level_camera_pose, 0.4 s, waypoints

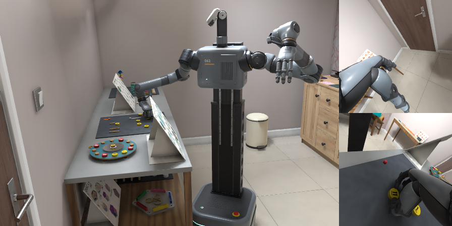R -195 722 2166, 0 100 0, 44 0 -90, 14, tips 17 24 108, 26 65 109, 6 44 75, -13 40 67. L 482 284 1338, 0 100 0, 40 0 92, 96, tips 17 13 122, 29 -106 123, 6 -107 125, -18 -107 121. Base. Camera 736, -2 30 95, 100 5 0
R451681792500600500544500410014t500500500i500500500m500500500r500500500 L621571584500600500540500592096t500500500i500500500m500500500r500500500 B500500500

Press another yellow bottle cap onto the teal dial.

R448678789500600500544500410000t501505498i500494497m500500497r500500497
